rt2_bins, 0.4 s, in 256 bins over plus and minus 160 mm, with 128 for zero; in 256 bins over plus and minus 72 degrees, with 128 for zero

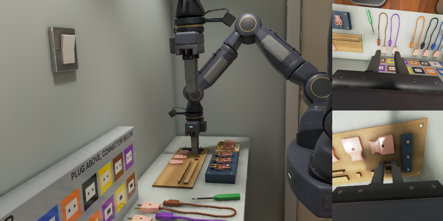R 498 -213 22, 0 0 -100, -5 -100 0, 16. L 413 269 326, -1 0 -100, 0 100 0, 30. Base. Camera 269 1054 417, 25 -95 -18, -97 -25 -5

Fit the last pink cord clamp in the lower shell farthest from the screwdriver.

0 127 129 145 128 128 128 255 128 128 128 128 128 128 186 128 128 128
